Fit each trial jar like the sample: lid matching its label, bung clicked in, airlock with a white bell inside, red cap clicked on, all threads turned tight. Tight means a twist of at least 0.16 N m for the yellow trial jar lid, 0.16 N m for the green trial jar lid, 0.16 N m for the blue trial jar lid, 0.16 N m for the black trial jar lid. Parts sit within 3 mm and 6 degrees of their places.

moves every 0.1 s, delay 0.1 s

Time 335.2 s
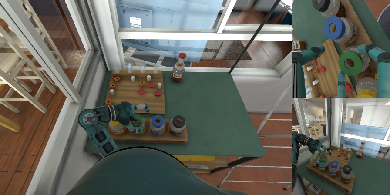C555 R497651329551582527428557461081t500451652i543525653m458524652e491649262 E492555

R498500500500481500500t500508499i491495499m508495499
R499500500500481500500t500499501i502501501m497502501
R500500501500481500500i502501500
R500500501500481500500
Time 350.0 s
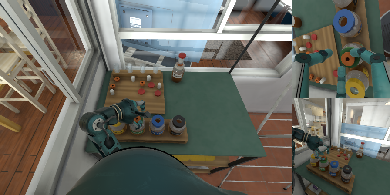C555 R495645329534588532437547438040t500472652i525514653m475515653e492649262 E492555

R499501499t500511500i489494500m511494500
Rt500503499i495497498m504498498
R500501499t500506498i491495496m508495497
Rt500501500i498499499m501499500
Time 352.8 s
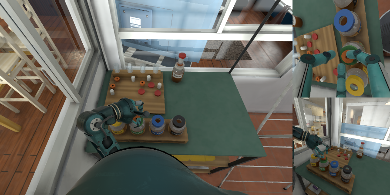C555 R493642330533588533439547437039t500472653i524514653m476514652e489648266 E492555

R477497537500490500500i505503500
R474505542501487500500
R474511543501485500500
R474513542501485501500
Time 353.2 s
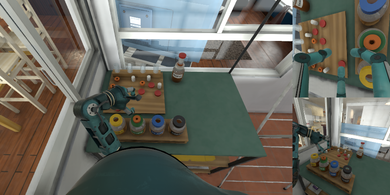C555 R482643348528588538451547427050t500467653i528516653m471516653e485645273 E492555

R474515542501485501500
R474517541501485500500
R474519541501485501500
R475521541501485501500
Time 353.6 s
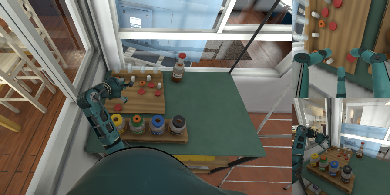C555 R470650366518588543468547418050t500467653i529517653m471517653e483642279 E492555

R475522541501485501500
R475522540501485501500
R476523539501485501500
R476525539502485501500
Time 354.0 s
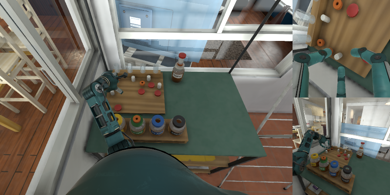C555 R459660384508588546487547413050t500467653i529517653m471517653e482638287 E492555

R477527539502485501500
R479527536501486501500
R484522528501490501500
R490517519
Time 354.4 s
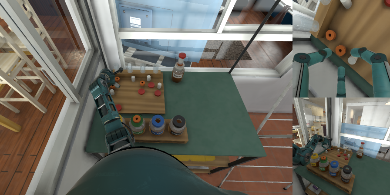C555 R449671399499588548503548412050t500467653i529517653m471517653e479631297 E492555

R495509509
R499503502
R500500500500499500500
hold
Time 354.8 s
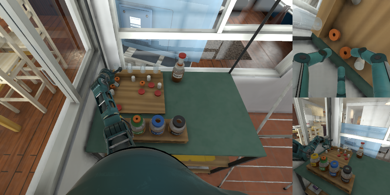C555 R448673402498588548504548412050t500467653i529517653m471517653e479629299 E492555

hold
R500511506
R499520511501500500500
R499520512
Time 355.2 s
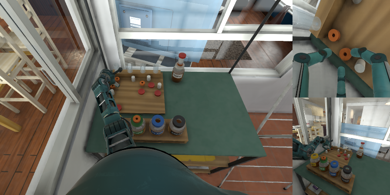C555 R448677405498588548505548413050t500467653i529517653m471517653e478627302 E492555

R500516509
R500509505
hold
hold
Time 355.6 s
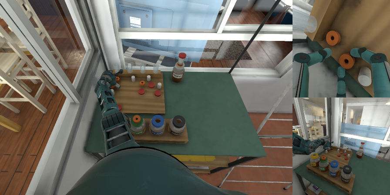C555 R448682407498587549505549413050t500467653i529517653m471517653e476623306 E492555

hold
R500501500t500503500i497498500m503498500
Rt500509500i492496500m508496500
Rt500502499i498499499m502499499
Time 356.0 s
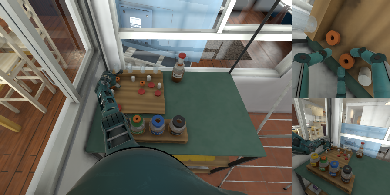C555 R448682407498587549505549413044t500470653i526515653m474515653e476623306 E492555

R500500500t500505499i493496498m507496498
Rt500506498i490494496m510494496
Rt500507498
hold
